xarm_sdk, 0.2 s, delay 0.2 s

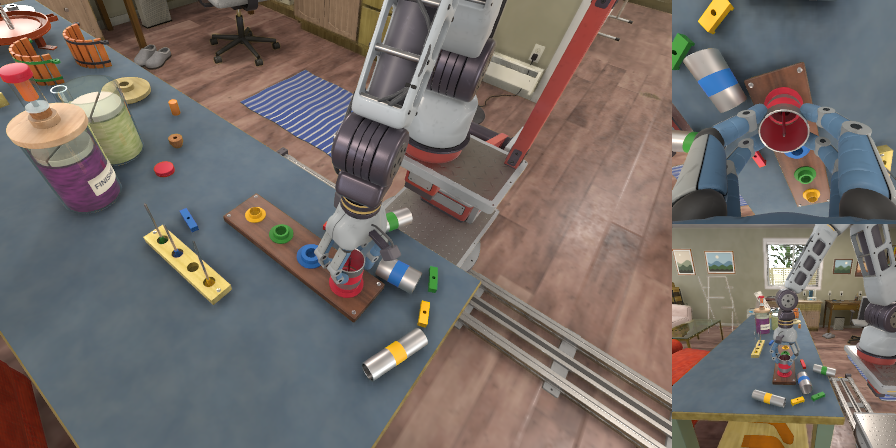R 720 79 88, 1 -1 -100, 97 -26 1, 34, tips 19 -25 146, 18 25 146, -18 26 146, -18 -26 146. Camera 1034 262 623, -52 -37 -77, -64 77 6
arm.set_servo_cartesian([719.7, 78.6, 88.2, 179.4, 0.2, 75.1])
arm.set_gripper_position(232)
arm.move_thumb(19.3, -25.0, 145.8)
arm.move_index(18.4, 25.3, 146.0)
arm.move_middle(-18.4, 26.2, 146.0)
arm.move_ring(-18.4, -26.2, 145.9)

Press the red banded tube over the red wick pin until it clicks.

arm.set_servo_cartesian([719.6, 78.6, 83.1, 179.6, 0.2, 75.1])
arm.set_gripper_position(133)
arm.move_thumb(18.5, 0.4, 135.3)
arm.move_index(19.4, -11.5, 129.1)
arm.move_middle(-17.4, -10.6, 129.1)
arm.move_ring(-17.4, 10.8, 128.9)
